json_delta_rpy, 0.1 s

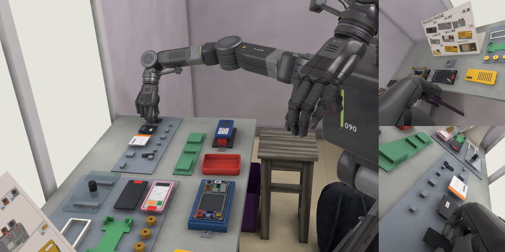R 324 -707 12, 0 0 -100, 72 69 0, 10, tips 18 29 106, 18 63 107, 6 43 72, -10 40 65, -22 39 58. L 396 95 343, 0 0 -100, -100 0 0, 96, tips 15 12 123, 21 -106 124, 4 -106 125, -13 -107 122, -28 -104 102. Base. Camera 915 527 660, -46 -77 -45, -84 54 -7

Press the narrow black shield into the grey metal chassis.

{"right": {"position": {"x": -0.3, "y": 0.2, "z": 2.2}, "grip": 0.00, "thumb": {"thumb_x": 0.1, "thumb_y": 1.1, "thumb_z": -0.1}, "index": {"index_x": 0.1, "index_y": -1.3, "index_z": 0.0}, "middle": {"middle_x": 0.0, "middle_y": 0.1, "middle_z": -1.7}, "ring": {"ring_x": 0.0, "ring_y": 0.0, "ring_z": -1.3}, "little": {"little_x": 0.5, "little_y": 0.9, "little_z": -1.0}}}
